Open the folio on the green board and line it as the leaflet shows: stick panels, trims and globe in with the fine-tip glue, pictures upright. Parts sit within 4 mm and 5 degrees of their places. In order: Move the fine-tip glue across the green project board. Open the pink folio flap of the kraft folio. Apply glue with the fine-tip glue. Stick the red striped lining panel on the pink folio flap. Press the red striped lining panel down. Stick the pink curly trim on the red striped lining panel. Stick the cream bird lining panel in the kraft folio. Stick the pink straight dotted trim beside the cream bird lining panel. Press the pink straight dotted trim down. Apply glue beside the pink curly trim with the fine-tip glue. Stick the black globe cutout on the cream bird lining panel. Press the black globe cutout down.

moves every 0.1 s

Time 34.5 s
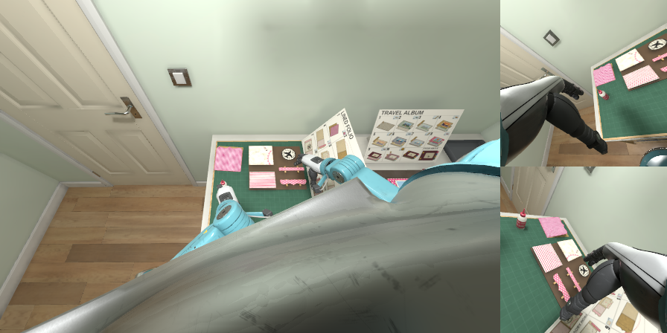C560 R552663338500600500458500591096t515488623i521606624m504606625e599592259 L482649301500600500542500409096t515512623i521394624m504394625e439606229

hold
R491493500500501502500t500506501i500494501m500494500 L491491499500501500500
R477482500499502505500t500511501i500489501m500488500 L477476496500503500500e477498498
R468477500498504509500t500511501i500488501m500488500 L467466494500506500500e462495499
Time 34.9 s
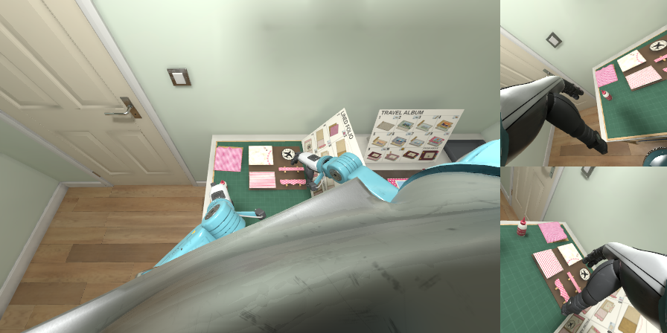C560 R545658338495600499460499592086t515496624i521597626m504598625e598593259 L476642300500600500539500408096t515512623i521394624m504394625e434606228

R466478499498506513500t500512500i500488500m500488500 L462465494500510500500e456492499
R466480499498507516500t500512500i500489500m500488500 L461467494499513500500e455489496
R464480499497507517500t500505500i500501500m500497500 L462468493499513500500e455487494
R462481499497506517500t500511500i500494500m500496500 L461469493500512500500
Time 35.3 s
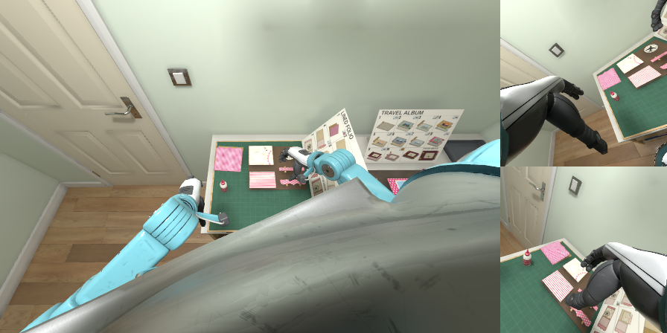C560 R530649338473596497470495595066t515507624i521589626m504588625e592597257 L460628297500600500522500402096t515512623i521394624m504394625e415602226

R460482499497506517500t500502500i500497500m500497500 L460470494500512500500
R459481499498507517500t500504500i500497500m500495500 L459471494500512500500
R458482499497507517500t500501500i500500499m500499500 L459471493500512500500
R458483499497507517500t501514498i500492499m500496499 L458471493500512500500
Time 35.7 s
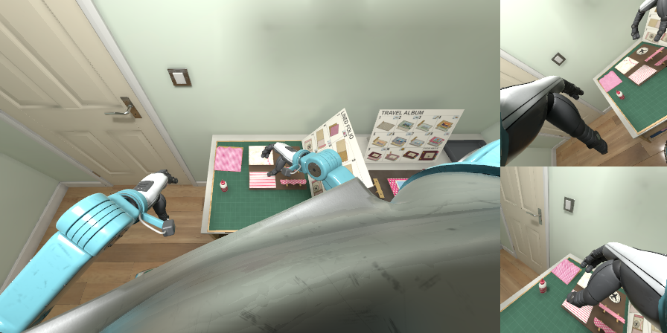C560 R511641338449586497481493598057t515512624i521584625m504584625e582602255 L443615294500600501504501400096t515512623i521394624m504394625e397592221

R458484499497507517500t500501500i500498500m500498500 L458472493499511500500
R458484499498507517500t500505500i500495500m500496500e478507498 L458473493499511500500
R459485499498507516500t499493500i500502500m500500501e488504504 L458473493500512500500
R461486498497507516500t500495500m500501500e490503505 L458473493500512500500
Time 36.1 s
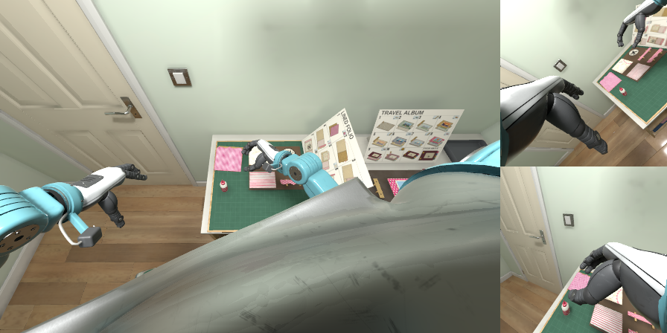C560 R493634337430571500494494600051t515515624i521580625m504581626e572605254 L425603291500600500486500401096t515512623i521394624m504394625e381576212

R462487498497507517500e486504503 L458474493499512500500
R464488498497507517500e483504500 L458474493499512500500
R466488499498507517500e482503499 L458473493500512500500
R467488498498506515500e480503498 L458473493500513499500
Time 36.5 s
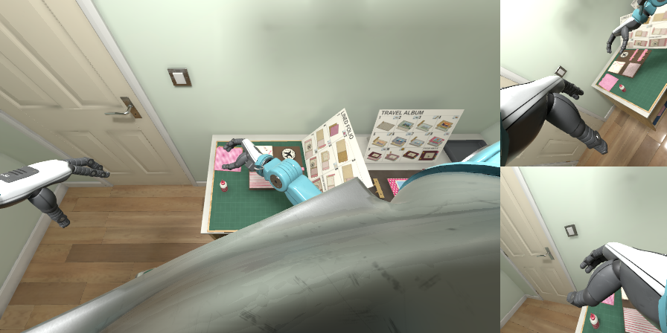C560 R477628337415552505505498600055t515512624i521582625m504582625e565607254 L407592288499600500469500405096t515512623i521394624m504394625e372557201

R469488498498505512500e476503496 L458473492500514499500
R478492499499503508500e479502495 L458473493500514500500
R490496500e489500497 L459472493500513500500
Re498500499 L471479495500509500500
